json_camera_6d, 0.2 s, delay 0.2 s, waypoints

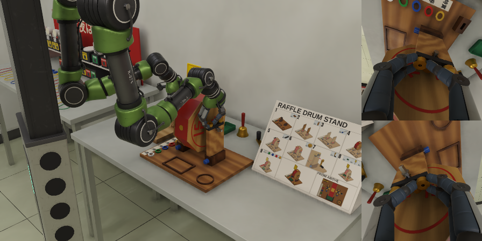R 118 9 1610, -8 78 62, -91 20 -37, 14, tips 0 -15 144, 12 17 146, -12 15 145. L 0 -41 1727, 24 93 28, 55 -36 75, 14, tips 0 15 144, 12 -16 146, -12 -17 146. Base. Camera 905, -3 -90 -43
{"right": {"position": [0.118, 0.009, 1.610], "rotation": [0.409, 0.591, -0.695, -0.909, 0.197, -0.368], "gripper": 0.014, "thumb": [0.000, -0.015, 0.144], "index": [0.012, 0.017, 0.146], "middle": [-0.012, 0.015, 0.145]}, "left": {"position": [0.000, -0.041, 1.727], "rotation": [-0.799, 0.024, 0.600, 0.552, -0.365, 0.750], "gripper": 0.014, "thumb": [0.000, 0.015, 0.144], "index": [0.012, -0.016, 0.146], "middle": [-0.012, -0.017, 0.146]}, "base": [0.000, 0.000, 0.000]}

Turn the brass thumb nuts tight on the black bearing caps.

{"right": {"position": [0.117, 0.009, 1.610], "rotation": [0.219, 0.629, -0.746, -0.975, 0.120, -0.185], "gripper": 0.001, "thumb": [0.000, 0.016, 0.125], "index": [0.012, -0.012, 0.132], "middle": [-0.012, -0.009, 0.134]}, "left": {"position": [0.000, -0.042, 1.727], "rotation": [-0.615, -0.071, 0.785, 0.766, -0.293, 0.573], "gripper": 0.000, "thumb": [0.000, -0.016, 0.125], "index": [0.012, 0.011, 0.133], "middle": [-0.012, 0.012, 0.131]}, "base": [0.000, 0.000, 0.000]}
